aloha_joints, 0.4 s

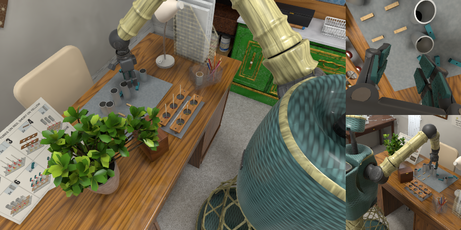R joints 133 25 11 97 -38 -44 -24, 773 -345 170, -2 0 -100, 68 -74 -1, 58. Torso joints 646. Base. Camera 296 335 942, 21 -56 -80, -95 -32 -3
[2.328, 0.433, 0.185, 1.693, -0.657, -0.764, -0.423, 0.51, 0.646, 0.000, 0.000, 0.000]

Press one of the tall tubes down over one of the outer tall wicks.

[2.235, 0.412, 0.213, 1.549, -0.613, -0.796, -0.400, 0.51, 0.647, 0.000, 0.000, 0.001]
